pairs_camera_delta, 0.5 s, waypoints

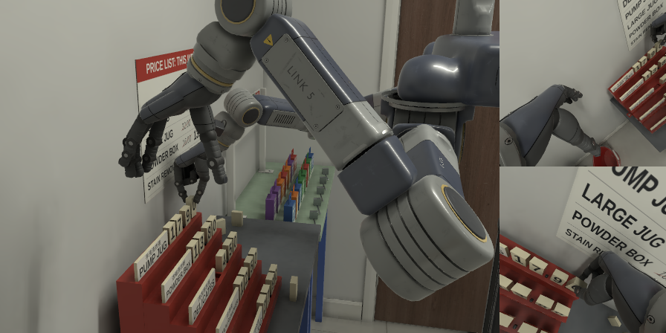R -134 69 1122, -3 99 17, -97 -7 22, 3, tips 15 33 124, 16 58 126, 7 45 64, -10 42 57, -22 41 52. L -93 5 658, 1 95 30, 92 11 -37, 96, tips 15 12 123, 21 -106 124, 4 -106 125, -13 -107 122, -28 -104 102. Base. Camera 610, 0 -96 -30

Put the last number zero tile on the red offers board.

R: position x=+0 y=+11 z=-3 rotation rx=+6.6 ry=+0.4 rz=-1.2 grip=-3 thumb thumb_x=+1 thumb_y=+7 thumb_z=-2 index index_x=+1 index_y=-6 index_z=-2 ring ring_x=+1 ring_y=-1 ring_z=+1 little little_x=+1 little_y=-1 little_z=+1 | L: rotation rx=-0.1 ry=+0.0 rz=+0.0 | base forward=+0 left=+0 turn_left=+0.0
